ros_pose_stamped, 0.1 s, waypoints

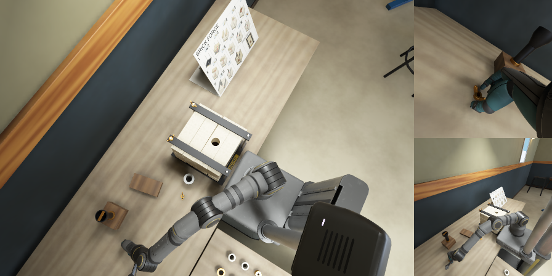R 404 527 16, 4 25 -97, 98 -18 0, 20, tips 13 17 104, 13 62 105, 5 36 62. Base. Camera 197 219 1243, 14 -23 -96, -86 -51 0
pose: {position: {x: 0.4042, y: 0.5273, z: 0.0158}, orientation: {x: -0.763, y: -0.634, z: -0.098, w: 0.084}}
gripper: {position: 0.0196}
thumb: {thumb_x: 0.0126, thumb_y: 0.0169, thumb_z: 0.1045}
index: {index_x: 0.0126, index_y: 0.0620, index_z: 0.1051}
middle: {middle_x: 0.0055, middle_y: 0.0362, middle_z: 0.0624}
base: {forward: 0.0000, left: 0.0000, turn_left: 0.000}

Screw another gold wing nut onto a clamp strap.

pose: {position: {x: 0.4047, y: 0.5275, z: 0.0135}, orientation: {x: -0.764, y: -0.633, z: -0.096, w: 0.079}}
thumb: {thumb_x: 0.0129, thumb_y: 0.0170, thumb_z: 0.1044}
index: {index_x: 0.0131, index_y: 0.0624, index_z: 0.1052}
middle: {middle_x: 0.0055, middle_y: 0.0363, middle_z: 0.0629}
